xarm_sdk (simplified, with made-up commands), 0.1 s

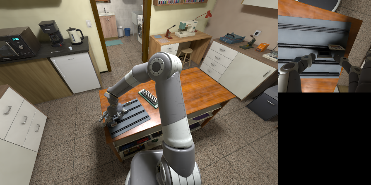R 465 306 63, -3 5 -100, -44 90 6, 58, tips 0 -41 176, 30 125 156, 0 39 178, -30 125 156. Camera 20 151 832, 68 -5 -73, -7 -100 0
arm.set_servo_cartesian([465.1, 306.4, 62.9, 176.6, 0.0, -154.0])
arm.set_gripper_position(321)
arm.move_thumb(0.0, -41.4, 175.6)
arm.move_index(30.3, 125.3, 156.4)
arm.move_middle(0.0, 39.4, 178.5)
arm.move_ring(-30.3, 125.3, 156.4)

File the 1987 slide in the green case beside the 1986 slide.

arm.set_servo_cartesian([465.2, 306.5, 58.8, 176.6, 0.0, -154.0])
arm.set_gripper_position(325)
arm.move_thumb(0.0, -41.5, 175.5)
arm.move_index(30.3, 125.6, 156.0)
arm.move_middle(0.0, 39.5, 178.6)
arm.move_ring(-30.3, 125.6, 156.0)
